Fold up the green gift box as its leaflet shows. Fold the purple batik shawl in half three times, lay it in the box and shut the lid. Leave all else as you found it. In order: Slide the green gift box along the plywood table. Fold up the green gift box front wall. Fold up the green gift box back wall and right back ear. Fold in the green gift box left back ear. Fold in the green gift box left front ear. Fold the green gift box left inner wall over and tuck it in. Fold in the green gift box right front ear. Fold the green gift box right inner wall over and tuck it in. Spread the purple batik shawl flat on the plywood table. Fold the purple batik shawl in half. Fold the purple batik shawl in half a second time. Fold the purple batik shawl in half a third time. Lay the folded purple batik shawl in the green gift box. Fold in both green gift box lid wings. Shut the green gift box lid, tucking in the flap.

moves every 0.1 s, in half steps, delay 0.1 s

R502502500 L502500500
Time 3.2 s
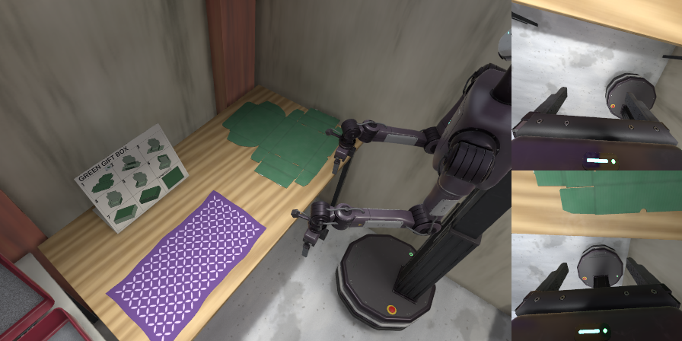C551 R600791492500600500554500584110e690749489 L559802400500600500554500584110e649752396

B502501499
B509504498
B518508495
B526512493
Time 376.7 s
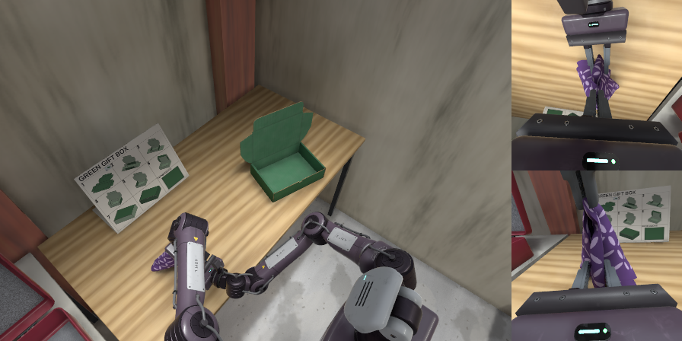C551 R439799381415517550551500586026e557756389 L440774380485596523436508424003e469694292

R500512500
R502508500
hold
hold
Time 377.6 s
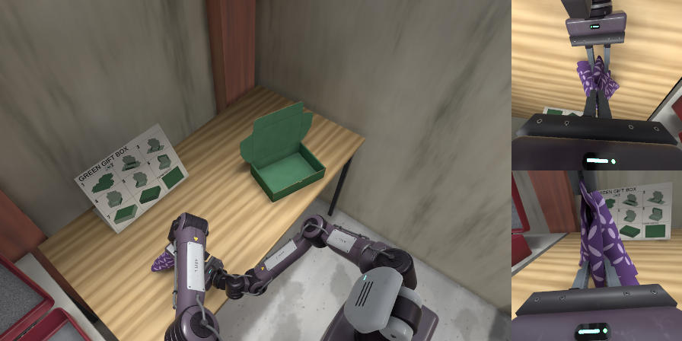C551 R439802381415517550551500586026e557758388 L440774380485596523436508424003e469694292

R489502506
R491500505
R491500505
R491502505498498500500e494496499
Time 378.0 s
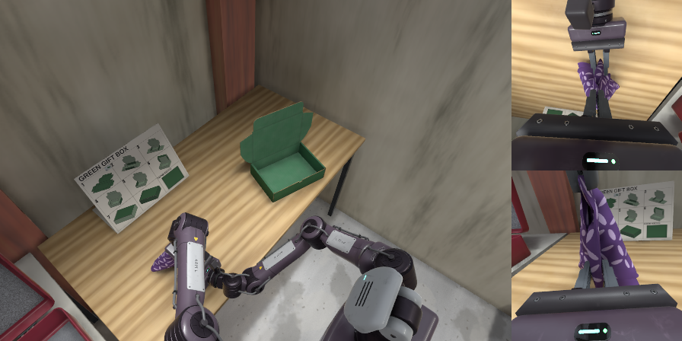C551 R436802383415517550551500586020e556758387 L440774380485596523436508424003e469694292

R491502505
R491500507500500500500
R493502505
R494500501
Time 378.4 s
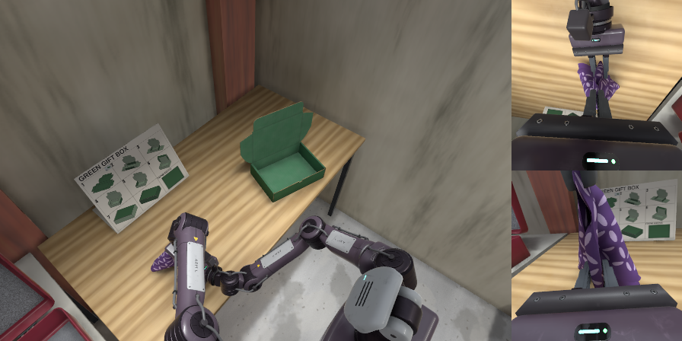C551 R434802384415517549550500587020e555758386 L440774380485596523436508424003e469694292

hold
hold
R502502500
hold
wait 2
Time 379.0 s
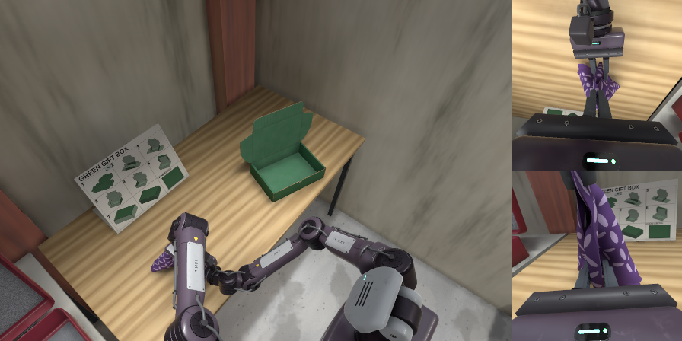C551 R433802385415517549550500587020e555758386 L440774380485596523436508424003e469694292

hold
R513498492500500500540
R526496484
R541494476500498500500
R550492471e519490522
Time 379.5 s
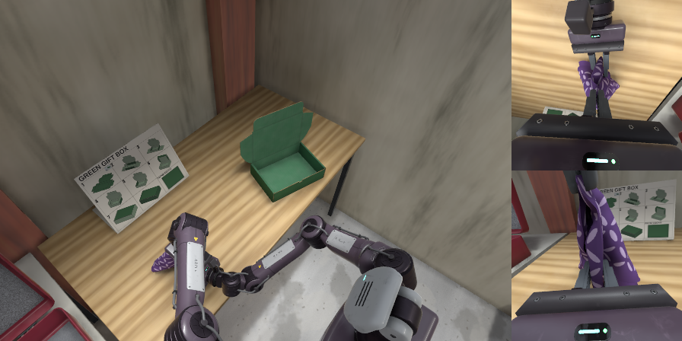C551 R436802382415517549550500587027e556758387 L440774380485596523436508424003e469694292

R554492470500498500500e517486522
R554492470500496500500e517486520
R555492472 L500492498503500504500
R557490472502496500500 L500482500505502507500
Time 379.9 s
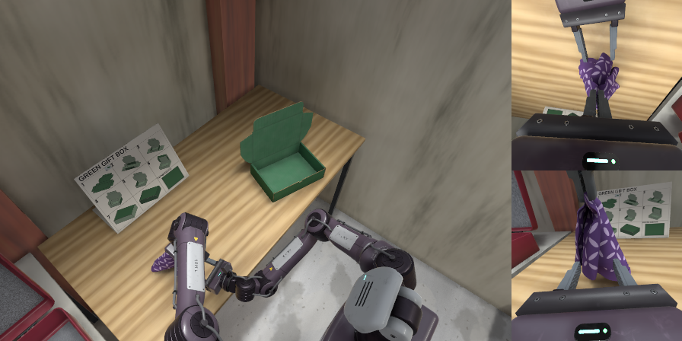C551 R448800376413518547548500588060e560755392 L440774380485596523436508424003e469694292

R557490474502494500500 L500470500508504511500
R557490476500494498500e517484518 L500464500508504513500
R558492478498494498500e519482520 L500462500508504513500
R558492480497492496500 L500462500508506513500
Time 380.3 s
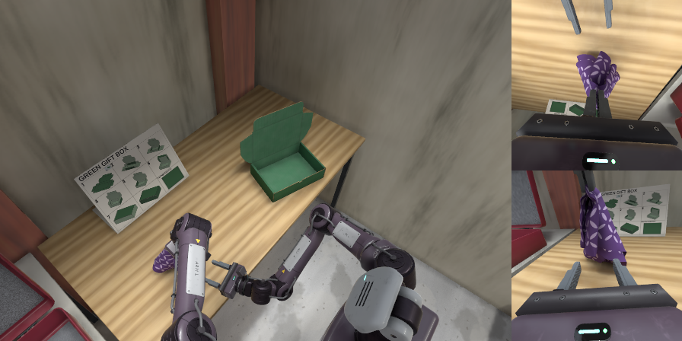C551 R463797370411520542543500590060e566751397 L440766380476593529433506426003e468689287

R560492482499492494500e545500520 L500460502510506515500
R560490484499490496500e553502521 L500458500510504515500
R561492486497490494500e558496522 L500458500510504515500
R557492488497490494500e568496521 L500460500510506513500
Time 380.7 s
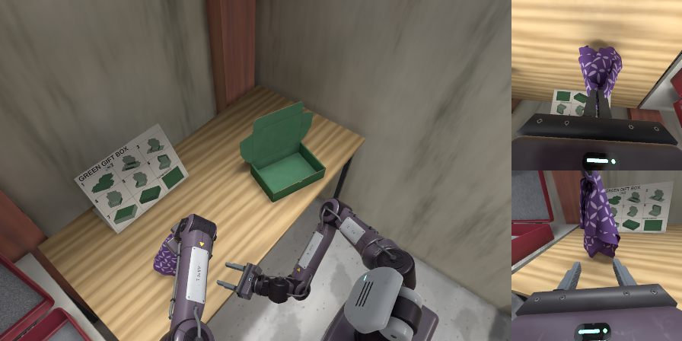C551 R475796367410524536537500593060e573751401 L440758380469588536430504429003e468686283

R547494489497490496500e559494516 L502460500508506513500
R533496493497492496500 L502458500510506515500
R518498496 L500458500510506515500
L500458498510504513500
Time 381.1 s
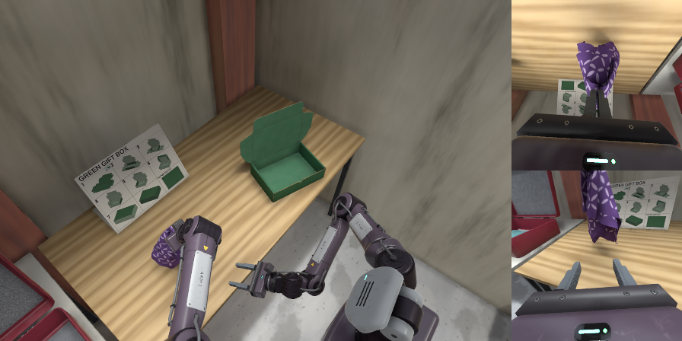C551 R484794366409528530531500595060e586749405 L440747381460580545426501433003e468680276

L501458496510504513500
L506458497510506513500
L505458495512506512500
L507458495512506512500
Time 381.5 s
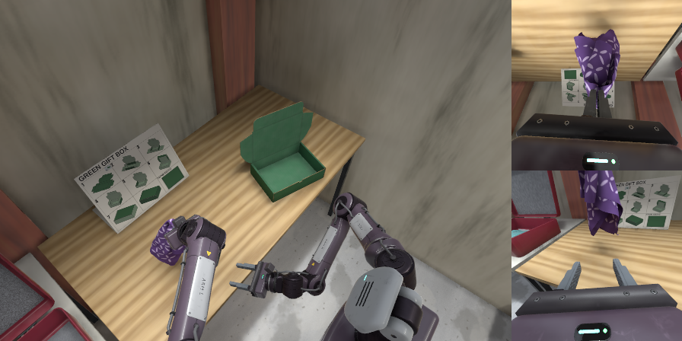C551 R484794366409528530531500595060e586749405 L440739381455574551424499435003e468678272

L509458493512508511500
L511460490514508510500e499488466
L511460490514508510500e501488464
L511460488513508508500
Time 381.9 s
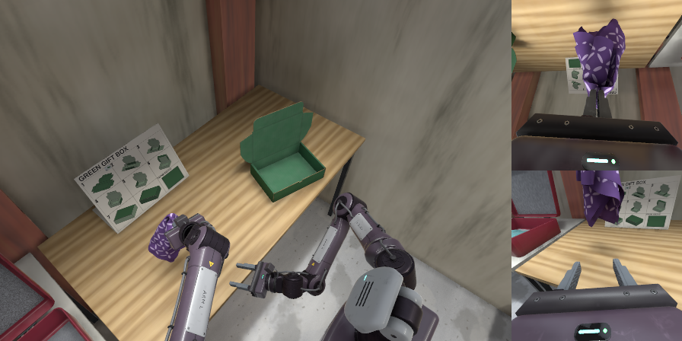C551 R484794366409528530531500595060e586749405 L442730379453564560421498439003e468675265

L512460488513508508500
L514462488513508508500
L514462488513508508500
L514462488515508506500
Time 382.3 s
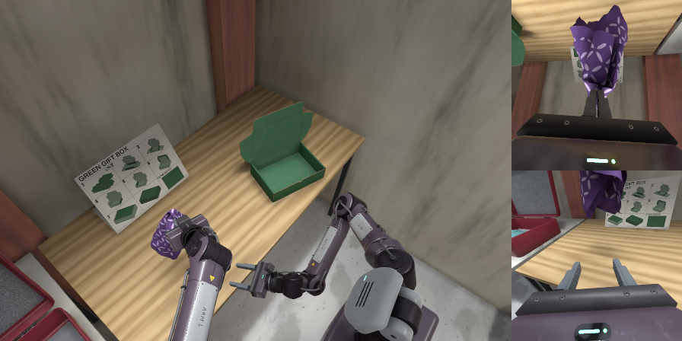C551 R484794366409528530531500595060e586749405 L444721377453555569417499444003e467674257

L516462488515508506500
L516464488513508506500
L512470488511506507500
L511480490509504505500
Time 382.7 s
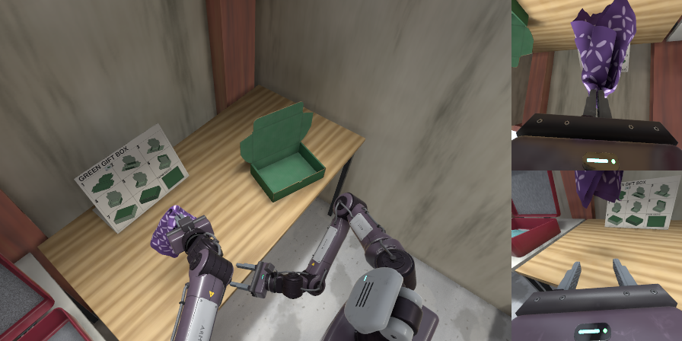C551 R484794366409528530531500595060e586749405 L448712374455544577414500449003e466675247

L507490495
hold
L502500500
hold
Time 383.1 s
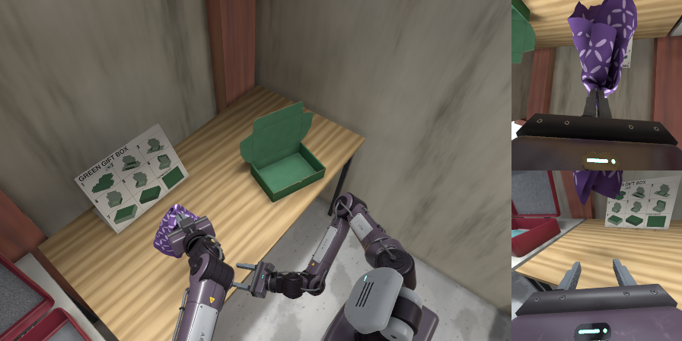C551 R484794366409528530531500595060e586749405 L448710374455542578413500450003e466675246

hold
hold
hold
hold
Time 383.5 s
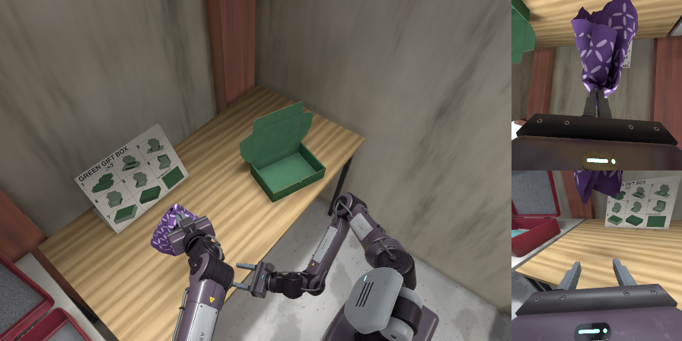C551 R484794366409528530531500595060e586749405 L448710374455542578413500450003e466675246

hold
hold
hold
hold
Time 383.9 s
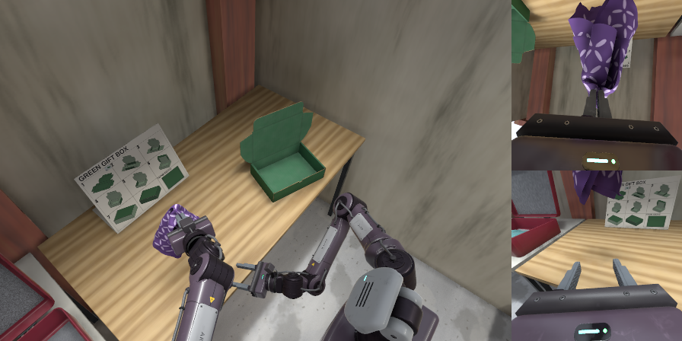C551 R484794366409528530531500595060e586749405 L448710374455542578413500450003e466675246

hold
hold
hold
hold
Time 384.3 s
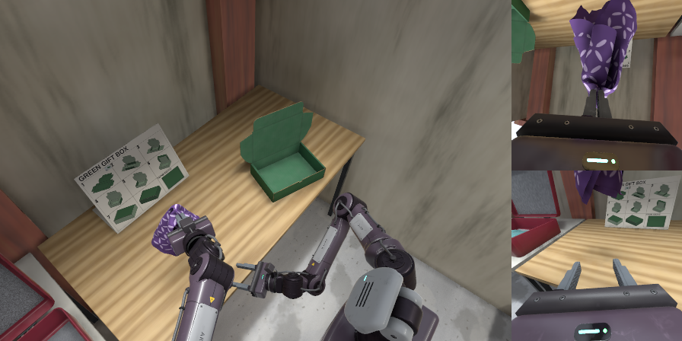C551 R484794366409528530531500595060e586749405 L448710374455542578413500450003e466675246

hold
hold
hold
hold
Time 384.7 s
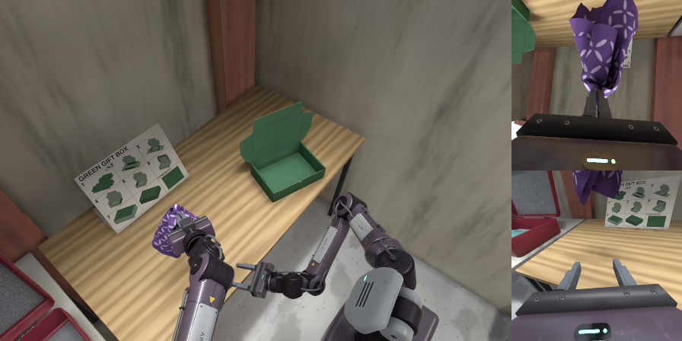C551 R484794366409528530531500595060e586749405 L448710374455542578413500450003e466675246

hold
hold
hold
hold
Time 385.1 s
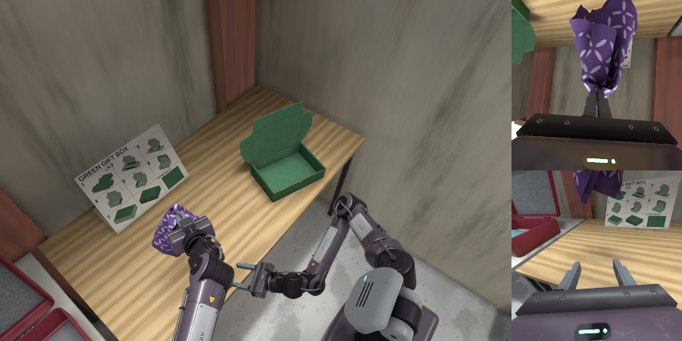C551 R484794366409528530531500595060e586749405 L448710374455542578413500450003e466675246

hold
hold
hold
hold
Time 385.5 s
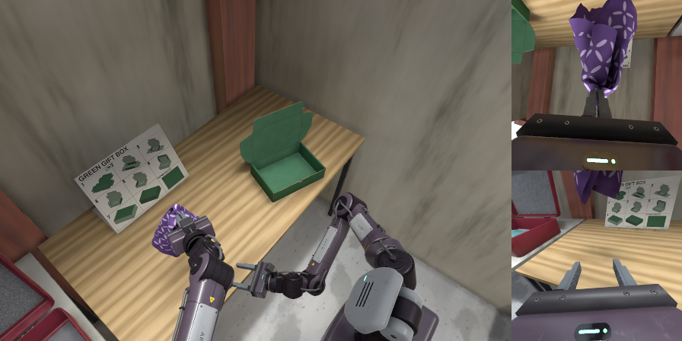C551 R484794366409528530531500595060e586749405 L448710374455542578413500450003e466675246

hold
hold
hold
R502500500
R499492508500496502500
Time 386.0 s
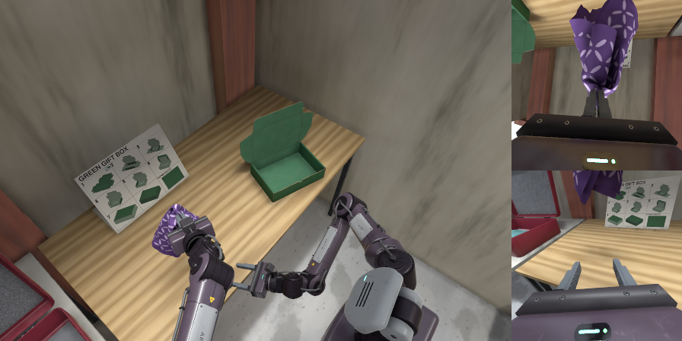C551 R484794366409528530531500595060e586749405 L448710374455542578413500450003e466675246

R497484519500492502500
R494472531501486504500
R492464542501482506500
R492464544501480504500
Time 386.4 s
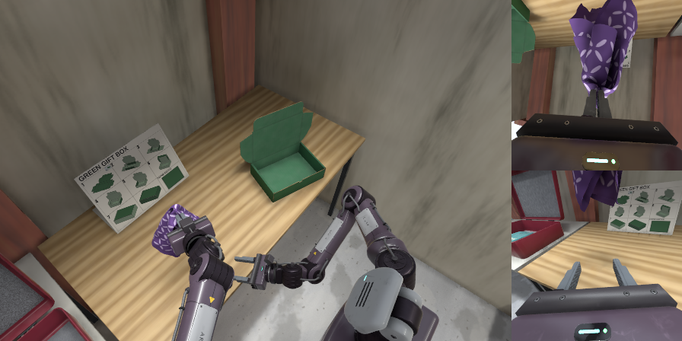C551 R482788373405525521522501598060e596740409 L448710374455542578413500450003e466675246

R494464543501480504500
R494462543501480506500e545454504
R492462544501480506500
R492462544501480504500
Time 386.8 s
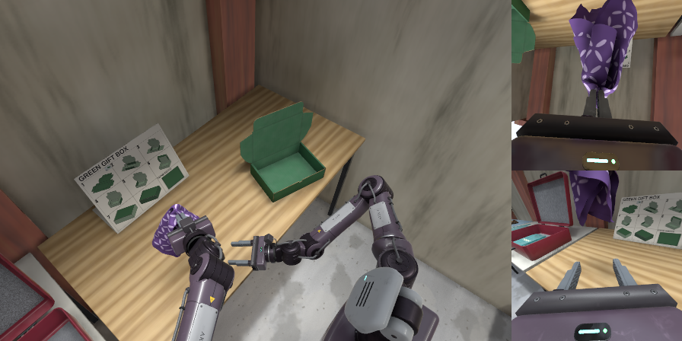C551 R480780382402521507507501600060e606729410 L448710374455542578413500450003e466675246

R492462546501480504500
R492462544501480506500
R494464543501480506500
R494462543501480506500
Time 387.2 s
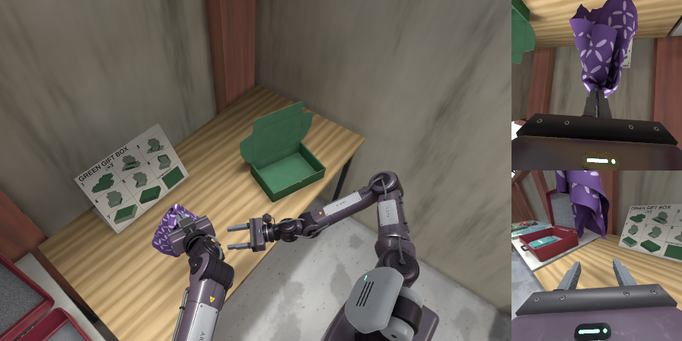C551 R478772391402518493493500600060e611725410 L448710374455542578413500450003e466675246

R492462542501482506500
R495470535501486504500
R497480525500490502500
R499488510
